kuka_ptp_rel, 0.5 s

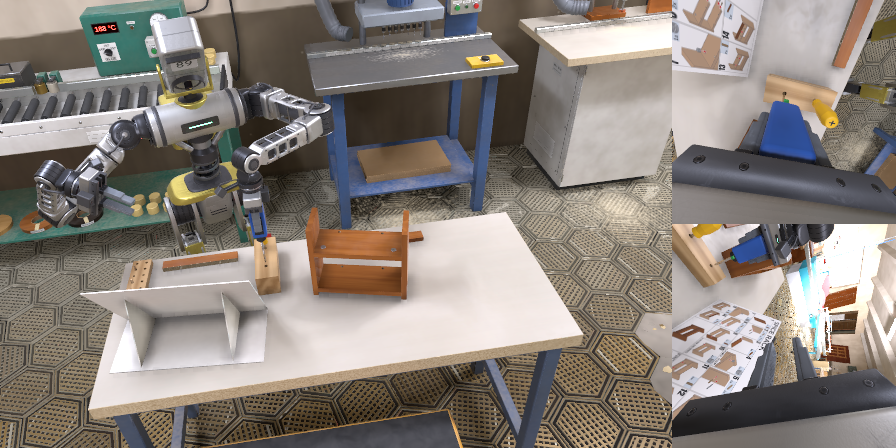R joints 27 56 12 114 102 -75 68, 450 -268 415, 58 73 -36, 20 30 93, 24. L joints 96 21 -91 90 -84 91 -38, 453 45 241, 0 -1 -100, -96 29 0, 42. Torso joints 460. Base. Camera 1704 -218 1194, -73 30 -62, 42 90 -7

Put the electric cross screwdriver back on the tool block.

L: PTP_REL {A1 -3.81, A2 -0.02, A3 -2.32, A4 0.78, A5 -3.62, A6 -3.70, A7 0.67}
L: GRIP(31.7)
